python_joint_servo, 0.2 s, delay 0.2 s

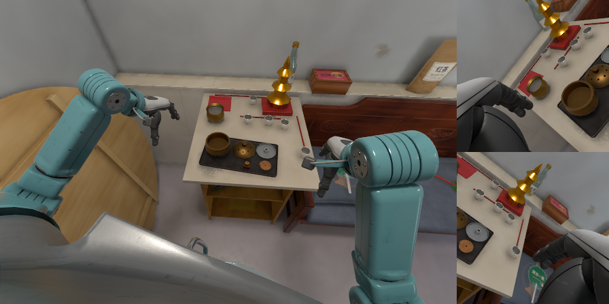R joints 22 1 -29 129 -7 -115 25, 397 -102 351, 0 0 -100, 100 0 0, 96, tips 15 -12 123, 21 106 124, 4 106 125. L joints 6 42 5 125 38 -89 20, 408 352 326, 0 0 -100, -100 0 0, 96, tips 15 12 123, 21 -106 124, 4 -106 125. Torso joints 584. Base. Camera 84 26 749, 57 21 -79, 35 -94 0
right.servo_j([0.387, 0.015, -0.500, 2.254, -0.126, -2.009, 0.435])
right.gripper.move(0.096)
right.move_thumb(0.015, -0.012, 0.123)
right.move_index(0.021, 0.106, 0.124)
right.move_middle(0.004, 0.106, 0.125)
left.servo_j([0.108, 0.740, 0.080, 2.187, 0.664, -1.552, 0.348])
left.gripper.move(0.096)
left.move_thumb(0.015, 0.012, 0.123)
left.move_index(0.021, -0.106, 0.124)
left.move_middle(0.004, -0.106, 0.125)
torso.move(0.584)
base.move(0.000, 0.000, 0.000)

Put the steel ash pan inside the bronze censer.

right.servo_j([0.395, 0.013, -0.491, 2.228, -0.117, -1.995, 0.432])
left.servo_j([0.132, 0.736, 0.060, 2.160, 0.659, -1.549, 0.343])
base.move(0.013, 0.000, 0.000)
